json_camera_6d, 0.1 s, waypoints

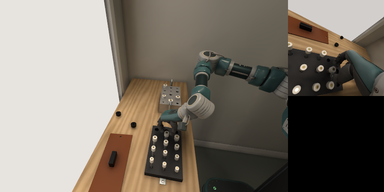R 108 164 633, 2 81 59, -81 -33 48, 27, tips 15 26 124, 24 68 125, 6 68 125, -10 40 66, -21 39 59. Base. Camera 1439, -1 -81 -59
{"arm": {"position": [0.108, 0.164, 0.633], "rotation": [-0.588, 0.488, -0.645, -0.809, -0.334, 0.484], "gripper": 0.027, "thumb": [0.015, 0.026, 0.124], "index": [0.024, 0.068, 0.125], "middle": [0.006, 0.068, 0.125], "ring": [-0.010, 0.040, 0.066], "little": [-0.021, 0.039, 0.059]}, "base": [0.000, 0.000, 0.000]}

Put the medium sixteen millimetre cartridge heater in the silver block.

{"arm": {"position": [0.108, 0.172, 0.639], "rotation": [-0.588, 0.487, -0.646, -0.809, -0.335, 0.484], "gripper": 0.019, "thumb": [0.015, 0.029, 0.124], "index": [0.024, 0.063, 0.125], "middle": [0.006, 0.062, 0.125], "ring": [-0.010, 0.040, 0.066], "little": [-0.022, 0.039, 0.059]}, "base": [0.000, 0.000, 0.000]}
